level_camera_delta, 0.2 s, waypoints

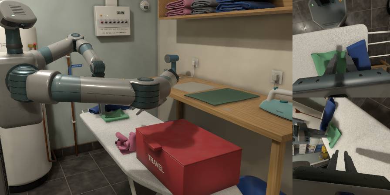R -56 405 1281, -63 70 33, 63 71 -32, 24. L -264 463 1451, 4 100 -2, -45 4 89, 31. Base. Camera 1369, 0 25 97, 100 2 0

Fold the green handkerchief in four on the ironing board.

R500500500 L506494499498500500518 B500500500
